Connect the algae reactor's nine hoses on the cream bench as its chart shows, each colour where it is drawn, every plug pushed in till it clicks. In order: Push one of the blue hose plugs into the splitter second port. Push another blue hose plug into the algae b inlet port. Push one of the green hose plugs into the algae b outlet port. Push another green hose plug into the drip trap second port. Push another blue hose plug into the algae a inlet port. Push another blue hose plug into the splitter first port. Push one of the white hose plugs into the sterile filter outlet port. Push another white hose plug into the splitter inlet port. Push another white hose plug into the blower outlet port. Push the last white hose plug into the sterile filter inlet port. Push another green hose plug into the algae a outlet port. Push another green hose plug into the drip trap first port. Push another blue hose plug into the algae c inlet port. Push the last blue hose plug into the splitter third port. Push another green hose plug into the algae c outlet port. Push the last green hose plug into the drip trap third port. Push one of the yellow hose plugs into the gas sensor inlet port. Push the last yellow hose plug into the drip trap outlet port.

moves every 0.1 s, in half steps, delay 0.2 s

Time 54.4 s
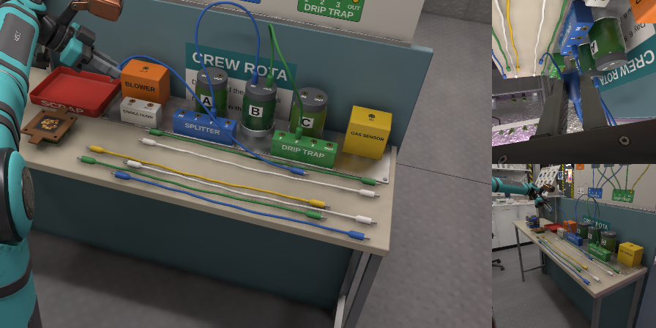C541 R437659514580558515481500598014

R602510580517474447500
R604510576516478453500
R606510572515482463500
R607512567512486472500
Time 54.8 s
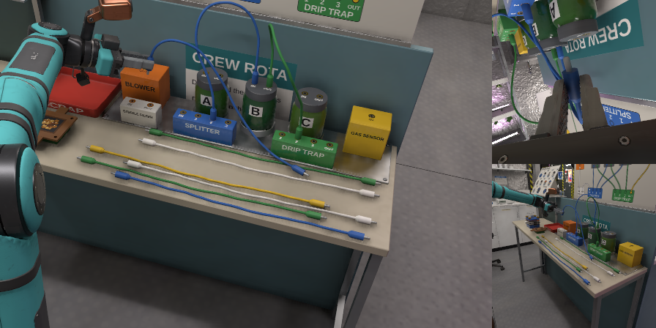C541 R454661528591527532466500594014

R606512558507490483500
R601512547
R584512537502498496500
R567510526
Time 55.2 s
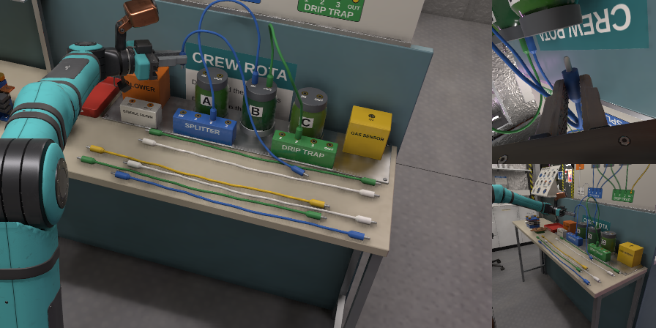C541 R472663540591510540459500591014

R543508516
R526504509
R513500501
R506498498
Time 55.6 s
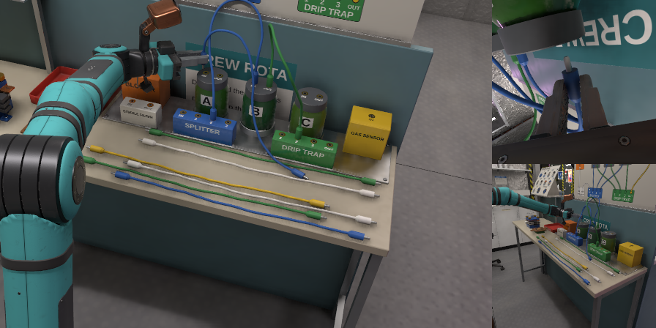C541 R483666545591509541459500591014

hold
hold
R502502499
R503508498500500503500
R503514498498500504500
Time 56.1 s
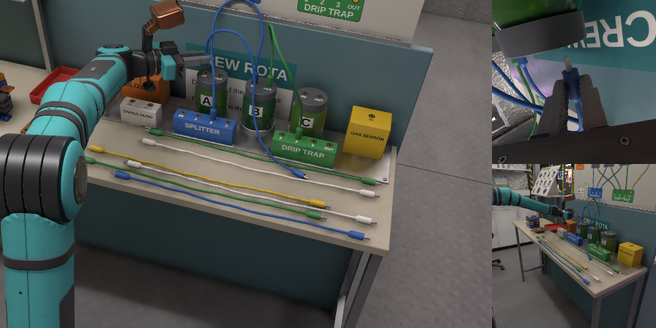C541 R484666546591509541459500591014

R502518496
R500516497
R500516497
R500516497
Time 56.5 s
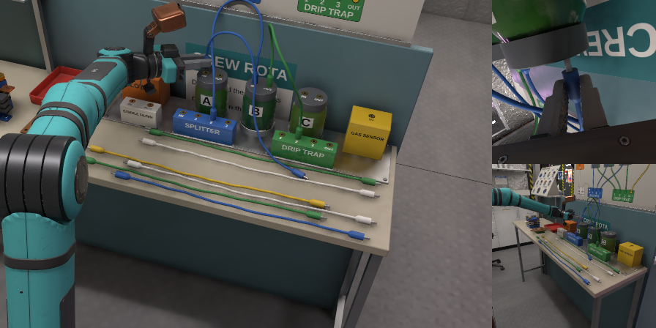C541 R485669546591511541459500591014

R499522498
R499522498
R499520498
hold
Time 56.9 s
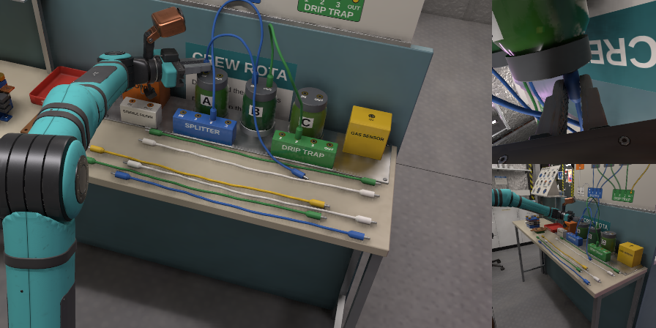C541 R485671545591510541459500591014

hold
R500502497
R500496497
hold
